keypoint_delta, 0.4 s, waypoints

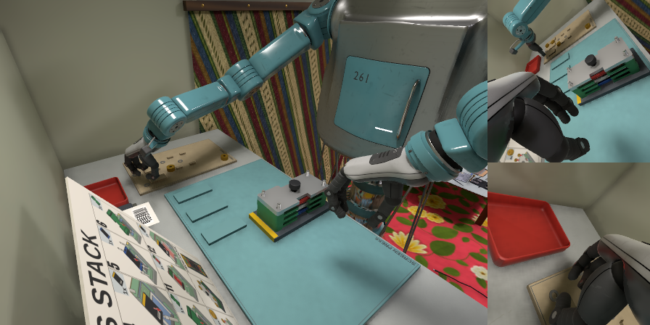R -279 409 592, 0 100 0, -91 0 42, 12, tips 17 28 106, 18 66 107, 6 43 74. L 190 292 318, 0 100 0, 82 0 -58, 33, tips 15 -23 125, 24 -71 126, 7 -71 125. Base. Camera 443, 0 52 86, 100 0 0

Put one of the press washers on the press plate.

R501531499504499498496499502t500499500i500500500m500500500 L500500500t500500500i500499500m500500500
